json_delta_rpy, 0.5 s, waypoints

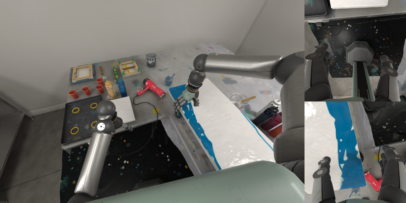R 541 -323 224, 0 0 -100, 0 100 0, 126, tips 0 -75 145, 23 74 147, 0 74 147, -23 74 147. L 469 123 173, 0 0 -100, 0 -100 0, 126, tips 0 76 145, 23 -74 147, 0 -74 147, -23 -74 147. Base. Camera 130 -17 833, 62 -12 -78, -19 -98 0

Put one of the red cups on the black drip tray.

{"right": {"position": {"x": 11.8, "y": 2.3, "z": 4.1}, "rotation": {"roll": -1.2, "pitch": -0.9, "yaw": 7.4}, "grip": 0.90, "thumb": {"thumb_x": 0.0, "thumb_y": 10.5, "thumb_z": 0.1}, "index": {"index_x": 0.0, "index_y": -10.8, "index_z": 0.1}, "middle": {"middle_x": 0.0, "middle_y": -10.8, "middle_z": 0.1}, "ring": {"ring_x": 0.0, "ring_y": -10.8, "ring_z": 0.1}}, "left": {"position": {"x": 12.6, "y": 1.6, "z": 7.4}, "rotation": {"roll": 0.3, "pitch": -2.2, "yaw": -7.5}, "grip": 0.90, "thumb": {"thumb_x": 0.0, "thumb_y": -10.8, "thumb_z": 0.2}, "index": {"index_x": 0.0, "index_y": 11.0, "index_z": 0.2}, "middle": {"middle_x": 0.0, "middle_y": 11.0, "middle_z": 0.2}, "ring": {"ring_x": 0.0, "ring_y": 11.0, "ring_z": 0.2}}}
